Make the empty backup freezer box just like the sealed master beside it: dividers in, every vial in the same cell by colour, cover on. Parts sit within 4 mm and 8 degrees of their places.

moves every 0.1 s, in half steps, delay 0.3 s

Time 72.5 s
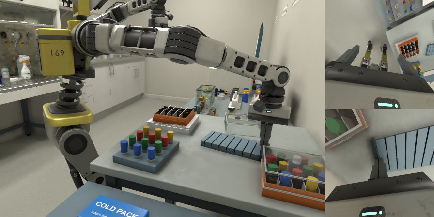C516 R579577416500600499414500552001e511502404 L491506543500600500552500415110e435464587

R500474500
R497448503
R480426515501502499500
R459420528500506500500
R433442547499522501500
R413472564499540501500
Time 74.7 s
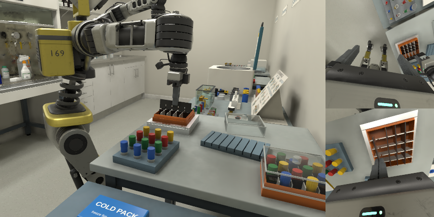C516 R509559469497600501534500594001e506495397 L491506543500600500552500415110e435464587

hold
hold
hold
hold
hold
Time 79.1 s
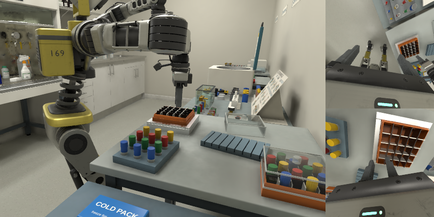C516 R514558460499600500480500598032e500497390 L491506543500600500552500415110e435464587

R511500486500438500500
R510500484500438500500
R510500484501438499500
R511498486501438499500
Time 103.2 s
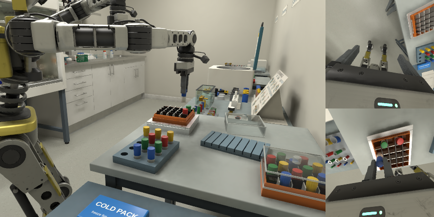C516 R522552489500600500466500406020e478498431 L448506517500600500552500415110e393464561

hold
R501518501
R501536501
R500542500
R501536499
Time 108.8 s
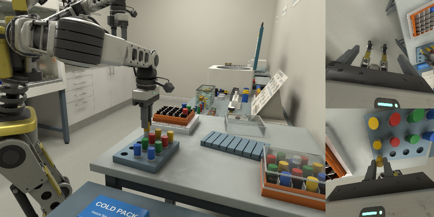C516 R486564431500600500466500406020e458501365 L448506517500600500552500415110e393464561

R570486601
R571498605
R570502603
R568504602
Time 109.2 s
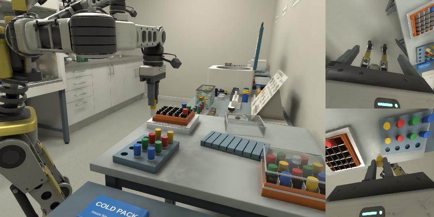C516 R495550444500600500466500406020e470498380 L448506517500600500552500415110e393464561

R564504592
R554506577
R538506553
R525508532
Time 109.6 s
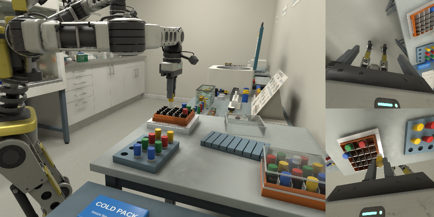C516 R510550466499600500466499406020e479498405 L448506517500600500552500415110e393464561

R512506514
R504504504
hold
hold
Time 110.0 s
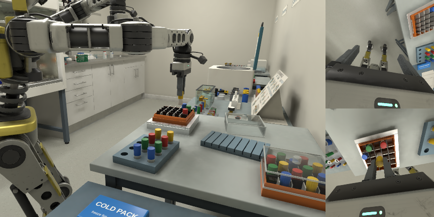C516 R517551477500600500466500406020e480498415 L448506517500600500552500415110e393464561

hold
R499520499
R499538499
R500542500
R500536500
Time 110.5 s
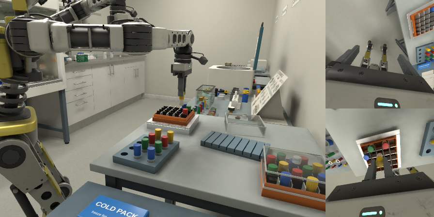C516 R518552477500600500466500406020e480499415 L448506517500600500552500415110e393464561

R500538500
R500538500
R500532500
R500520500
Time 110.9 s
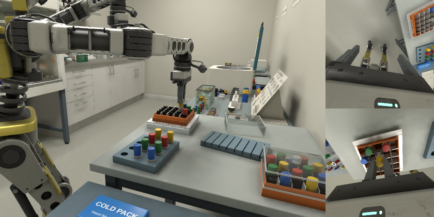C516 R517561477500600500466500406020e480503416 L448506517500600500552500415110e393464561

R500510500
R500504500500500500512
hold
hold
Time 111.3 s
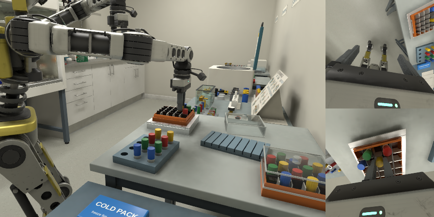C516 R518567477500600500466500406020e479505416 L448506517500600500552500415110e393464561

hold
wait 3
R500474497
R496452487
R479456452e499472443
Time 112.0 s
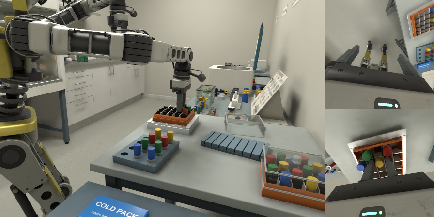C516 R517567477500600500466500406032e479505416 L448506517500600500552500415110e393464561

R463474414
R454490392
R451498386
R451500386
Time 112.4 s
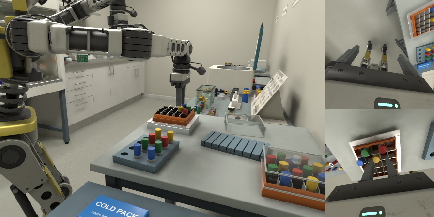C516 R513559467500600500466500406032e478500403 L448506517500600500552500415110e393465561

R450500385
R450502385
R451504386
R451508386
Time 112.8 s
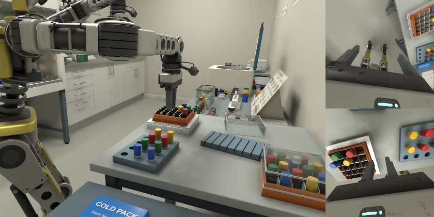C516 R504558445501600500465500406032e468500378 L448506517500600500552500415110e393465561

R453512391
R460522406
R469530428
R482530458
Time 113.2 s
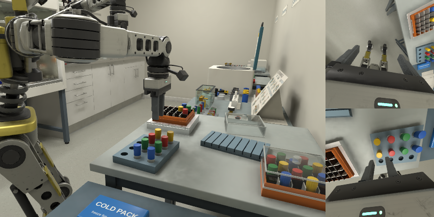C516 R491560417500600500465501406032e450500358 L448506517500600500552500415110e393465561

R493522482
R497514494
hold
hold
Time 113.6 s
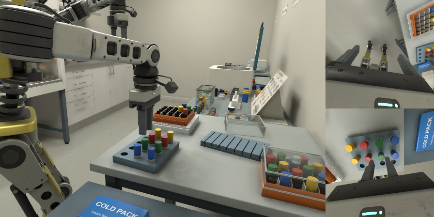C516 R486566406500600500466500406032e440499352 L448506517500600500552500415110e393465561

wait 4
R501500501
hold
hold
hold
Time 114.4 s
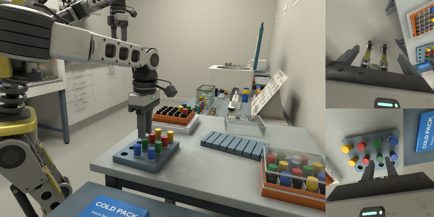C516 R486566406500600500466500406032e441499352 L448506517500600500552500415110e393465561

R500514500
R500526500
R500530500
R500524500
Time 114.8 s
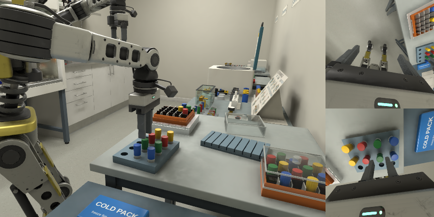C516 R486568407500600500466500406032e441499352 L448506517500600500552500415110e393465561

R499514499
R500506500
hold
hold
